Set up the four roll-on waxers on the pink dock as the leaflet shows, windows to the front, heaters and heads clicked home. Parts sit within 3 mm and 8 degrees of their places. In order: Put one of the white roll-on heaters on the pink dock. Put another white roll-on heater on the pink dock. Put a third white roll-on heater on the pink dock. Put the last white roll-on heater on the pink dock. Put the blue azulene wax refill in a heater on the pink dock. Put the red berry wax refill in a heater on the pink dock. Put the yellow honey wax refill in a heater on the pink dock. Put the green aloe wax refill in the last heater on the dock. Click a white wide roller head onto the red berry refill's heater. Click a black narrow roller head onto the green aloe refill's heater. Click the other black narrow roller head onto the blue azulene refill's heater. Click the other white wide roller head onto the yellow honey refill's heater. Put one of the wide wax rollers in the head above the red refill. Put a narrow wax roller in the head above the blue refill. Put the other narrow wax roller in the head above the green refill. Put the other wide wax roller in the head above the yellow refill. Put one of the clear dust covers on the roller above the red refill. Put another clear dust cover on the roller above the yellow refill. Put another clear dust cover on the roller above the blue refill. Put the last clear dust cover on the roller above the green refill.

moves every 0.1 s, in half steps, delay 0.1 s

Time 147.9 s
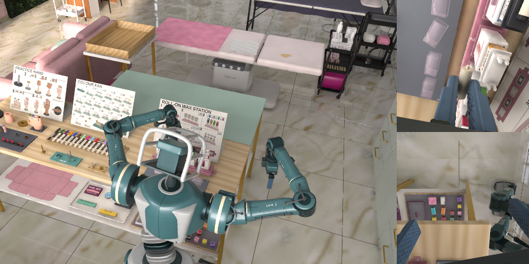C539 R592809545502600500490500400110e610767474 L478819623515599494531501595013e406774589

L507518543
L503526520
hold
L500502500
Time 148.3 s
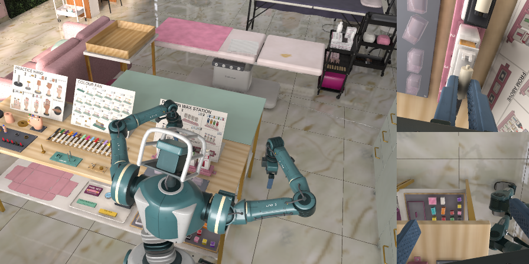C539 R592809545502600500490500400110e610767474 L479822629517598495531500595013e409775590

hold
hold
L498506499
L497512498
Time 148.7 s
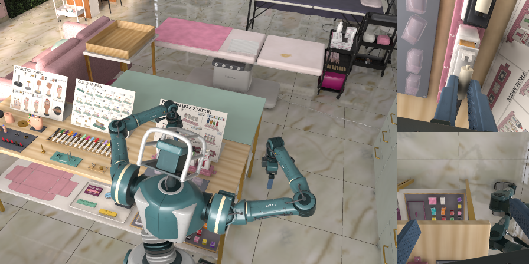C539 R592809545502600500490500400110e610767474 L479822629517598495531500595013e409775590

L498512499
L500508500498502499500
L503508500
L500508500500500500500
